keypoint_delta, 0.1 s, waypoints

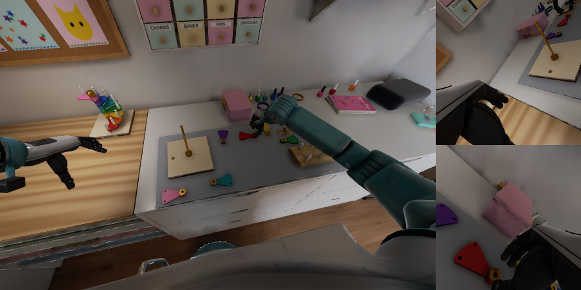R 175 484 466, 0 100 0, -8 0 100, 31, tips 15 24 124, 24 70 125, 7 70 126. L -372 367 212, 0 100 0, -22 0 -98, 96, tips 15 12 123, 21 -106 124, 4 -106 125. Base. Head -12 52. Camera 538, 0 79 62, 100 0 0

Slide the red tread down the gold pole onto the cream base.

R500508501500500502500500494t500500500i500500500m500500499 L501500500 B500499500 E505497
